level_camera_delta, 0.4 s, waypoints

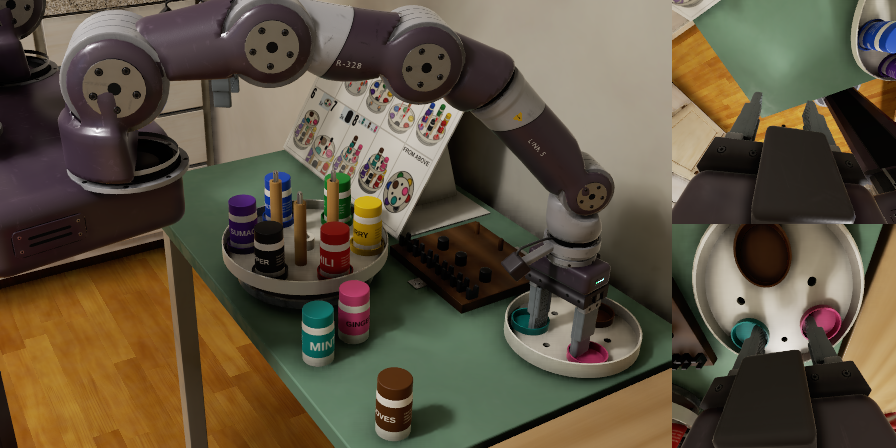R 300 682 935, 1 100 0, 62 -1 -79, 59. L -181 503 1367, 0 100 0, -8 0 -100, 60. Base. Camera 704, 0 48 88, 100 0 0

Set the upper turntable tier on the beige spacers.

R465458516500487501490 L500500500 B500500500
